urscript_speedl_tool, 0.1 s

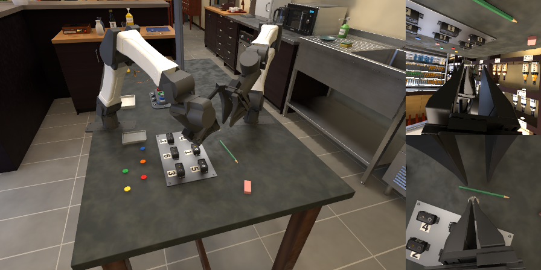R 54 414 655, 48 79 39, 70 -8 -71, 5. L 93 410 677, -54 62 -56, 69 -6 -72, 31. Camera 1375, 1 56 83, 100 -2 0

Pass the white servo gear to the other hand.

speedl(in_tool([0.015, 0.001, 0.012, 0.02, 0.03, 0.04]), a=5) # right
rq_move(246) # right
speedl(in_tool([0.006, -0.005, 0.000, 0.00, 0.00, 0.00]), a=5) # left
rq_move(149) # left
